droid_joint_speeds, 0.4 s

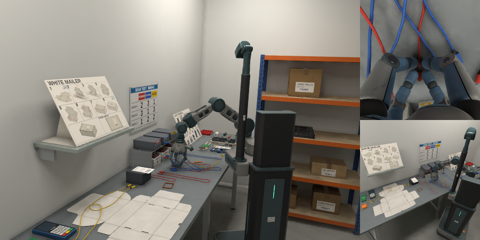R joints -14 -83 49 81 5 47 -3, 179 520 26, 5 7 -100, -12 99 6, 18, tips 0 -18 157, 18 0 158, 0 18 158, -18 0 158. Torso joints 584. Base. Camera -1760 816 731, 97 -15 -20, -15 -99 3

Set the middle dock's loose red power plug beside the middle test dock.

[-0.01, 0.01, 0.05, 0.00, 0.00, -0.05, 0.00, 0.89, 0.000, 0.000, 0.000, 0.000, 0.000, 0.000, 0.000, 0.000, 0.000, 0.000, 0.000, 0.000, 0.000, 0.000, 0.000, 0.000]
